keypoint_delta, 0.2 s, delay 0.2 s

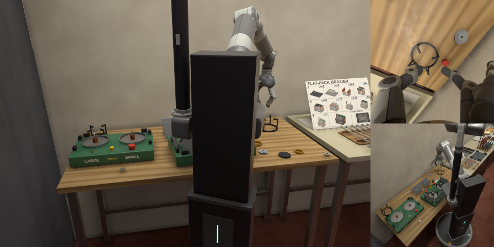R 458 493 1602, -2 100 3, -59 -3 81, 45, tips 0 -35 176, 30 124 157, 0 33 178, -30 125 157. Base. Camera 656, -1 36 93, 100 3 0

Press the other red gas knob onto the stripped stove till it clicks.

R498515529525500524470500466t500500500i500500500m500500500r500500500 B500500500
